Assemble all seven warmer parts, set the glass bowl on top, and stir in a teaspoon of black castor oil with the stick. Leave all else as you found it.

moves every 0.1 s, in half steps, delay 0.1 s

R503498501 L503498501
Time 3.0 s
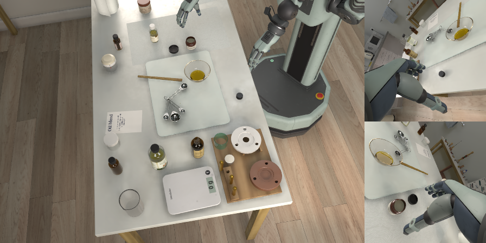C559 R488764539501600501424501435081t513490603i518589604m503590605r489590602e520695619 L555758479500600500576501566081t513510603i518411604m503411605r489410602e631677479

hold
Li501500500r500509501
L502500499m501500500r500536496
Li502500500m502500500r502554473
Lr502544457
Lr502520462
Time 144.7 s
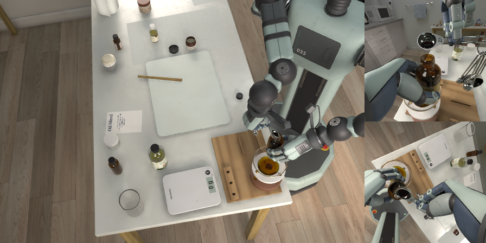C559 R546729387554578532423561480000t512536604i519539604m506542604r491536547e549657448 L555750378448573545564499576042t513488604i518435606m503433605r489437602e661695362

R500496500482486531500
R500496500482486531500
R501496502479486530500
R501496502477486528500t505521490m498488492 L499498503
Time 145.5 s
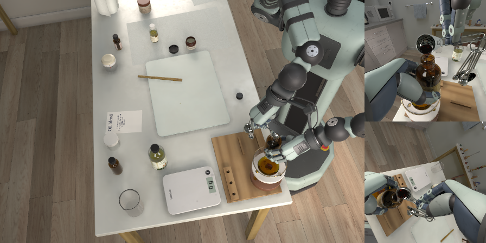C559 R544729385511599512414515451000t512536604i519539604m505542604r491536547e554650457 L554749378448573545565499576042t513488604i518435606m503433605r489437602e661695361

R501498504478488526500e497498503
R501498504483490522500
R501498504489492515500m498488492e499502498
R501498502494496507500
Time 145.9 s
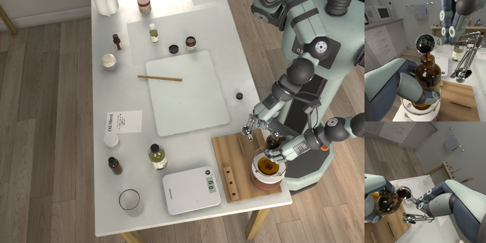C559 R544729385493600498417493444000t513536604i519539604m506542604r491536547e554649458 L554749378448573545564499576042t513488604i518435606m503433605r489437602e661695361

hold
hold
Rm498487491
hold
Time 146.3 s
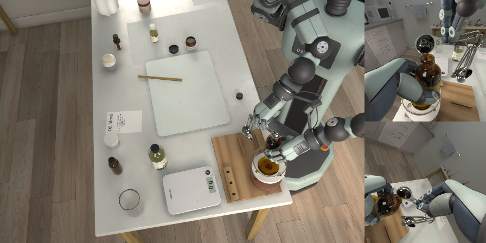C559 R544729385492600496418491443000t512536604i519539604m505542604r491536547e554649458 L554749378448573545564499576042t513488604i518435606m503433605r489437602e661695361

hold
Rm498488492
hold
hold
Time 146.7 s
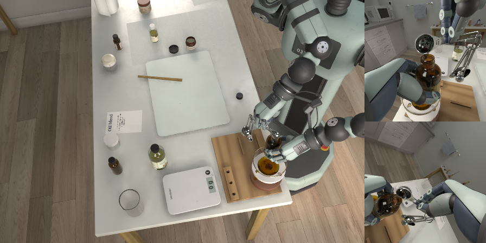C559 R544729385492600496418491443000t513536604i519539604m506542604r491536547e554649458 L554749378448573545564499576042t513488604i518435606m503433605r489437602e661695361

hold
hold
hold
hold
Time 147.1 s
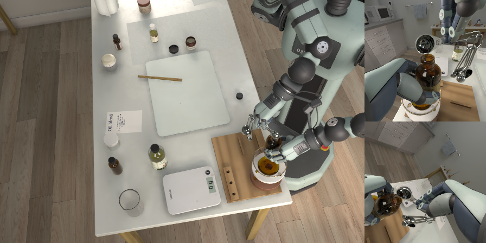C559 R544729385492600496418491443000t512536604i519539604m505542604r491536547e554649458 L554749378448573545564499576042t513488604i518435606m503433605r489437602e661695361

hold
hold
hold
hold
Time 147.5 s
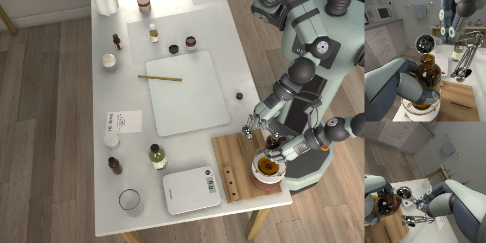C559 R544729385492600496418491443000t512536604i519539604m505542604r491536547e554649458 L554749378448573545564499576042t513488604i518435606m503433605r489437602e661695361

hold
hold
hold
hold
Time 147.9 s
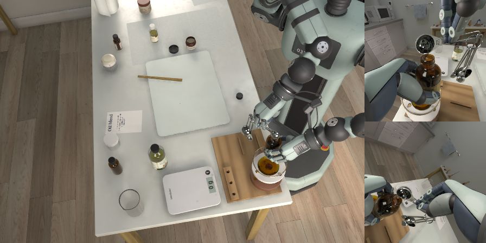C559 R544729385492600496418491443000t512536604i519539604m505542604r491536547e554649458 L554749378448573545564499576042t513488604i518435606m503433605r489437602e661695361

R495498509500496500500
R488498513503490501500
R475496523506482500500
R464496529508476499500
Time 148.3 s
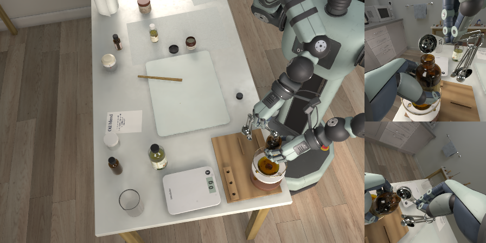C559 R543729386492600497421492439000t512536604i519539604m505542604r491536547e550648460 L554749378448573545564499576042t513488604i518435606m503433605r489437602e661695361

R456498536509470496500
R453504540512466497500
R451512540512462497500 L497498503
R453518540512462497500 L493498505
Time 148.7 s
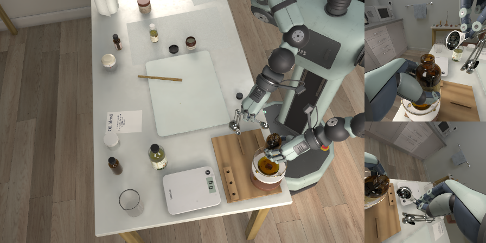C559 R533729393493600503436498423000t512536604i519539604m505542604r491536547e537646470 L554749378448573545565499576042t513488604i518435606m503433605r489437602e660695361

R453526538512462497500 L486496508500496500500
R453532538512464497500 L477496511500494500500
R454538537512464497500 L466494513498494501500
R454538537512462497500 L459494516500492500500
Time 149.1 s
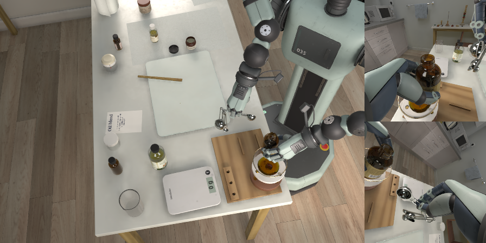C559 R524735401494599510459507409000t512536604i519539604m505542604r491536547e523650479 L550749379447573543562499578042t513489604i518435606m503433605r489437602e654693361

R454538537512462497500 L452494519500490500500
R454538537512462497500e443536529 L445494519499490498500
R457540538513462499500e447536525 L442494521498488501500
R456538536513464499500 L440494521498486501500
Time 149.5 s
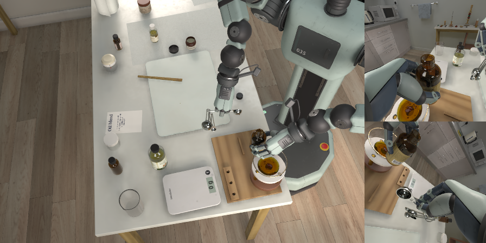C559 R514744409492598517486515402000t512536604i519539604m505542604r491536547e511657485 L539748382444573540557499582042t513489604i518435606m503433605r489437602e639688361

R456538536512464497500 L440496521500488500500
R458538536512462497500 L440498521500490500500
R458538536513462499500 L440504521500490500500
R458538536513462499500 L440510521500490500500
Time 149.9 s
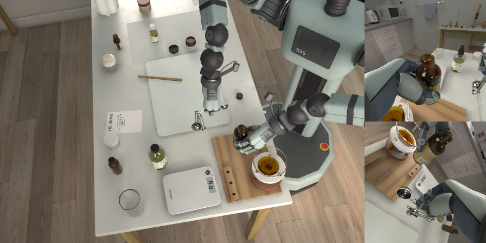C559 R505752416489597523512524404000t512536604i519539604m505542604r491536547e504663489 L526748386441573535550499587042t513489604i518435606m503433605r489437602e621685366

R456538536512464497500 L442516521498490501500e426516525
R456540541512464497500 L445524519498492501500
R454540548513466499500 L449530518500494500500
R454542557511468500500 L451534517500496500500
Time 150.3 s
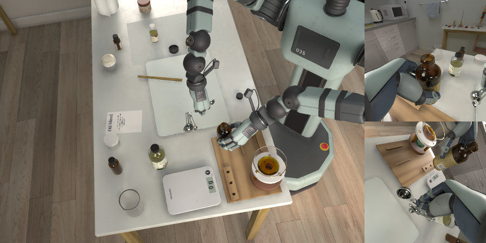C559 R495761425484595528537532413000t512536604i519539604m505542604r491536547e501667489 L513752390439573530544500590042t513488604i518435606m503433605r489437602e606689371

R458538562508476499500 L455538516
R462534567506484500500 L456542515
R463528570503492501500 L460546513
R468524571500496500500e485520544 L462546513
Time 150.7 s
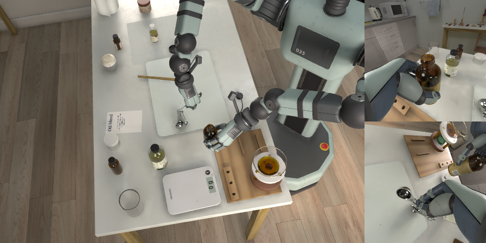C559 R485769438480593530550536421000t512536604i519539604m505542604r491536547e498670495 L502761394439573530543499590042t513488604i518435606m503433605r489437602e596696376

R469524570 L466544513
R471526567 L472544511
R475528561 L478540509
R478530554501500502500 L484536504
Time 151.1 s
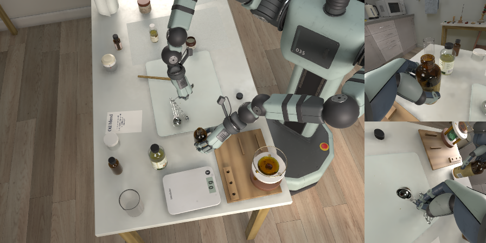C559 R478775452480594529551535422000t512536604i519539604m505542604r491536547e496674504 L495771396439573530543499590042t513488604i518435606m503433605r489437602e590703380

R480534547 L491532504
R482536541 L494530502
R487542537 L496530501
R491544532 L499528503
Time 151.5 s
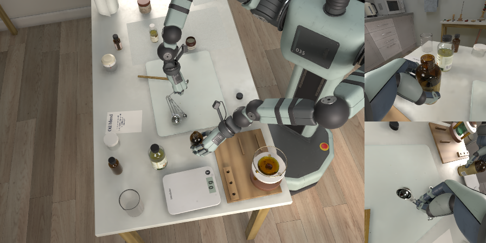C559 R474783462480593530551536422000t512536604i519539604m505542604r491536547e494678508 L492779396439573530543499590042t513488604i518435606m503433605r489437602e587708383

R492542523 L501526502
R495538515 L503522501
R497530510 L504516500
R500518506 L504510500
